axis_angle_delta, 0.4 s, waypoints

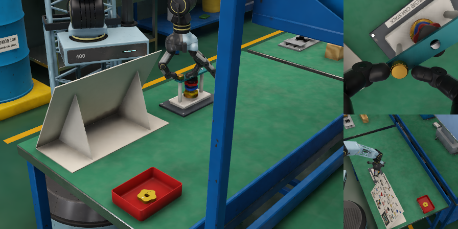R 487 256 976, 0 2 -100, 19 98 2, 30, tips 0 -27 158, 30 125 157, 0 25 160, -30 124 157. Base. Camera 1905 -309 1640, -83 31 -47, 34 94 2

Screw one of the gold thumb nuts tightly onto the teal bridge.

position: 0.0 0.0 0.0; rotation: 0.02 0.16 -0.99 0.6; gripper: 2.2; thumb: 0.0 0.4 0.0; index: 0.0 0.0 0.0; middle: 0.0 -0.5 0.0; ring: 0.0 0.1 0.0
base: 0.0 0.0 0.0
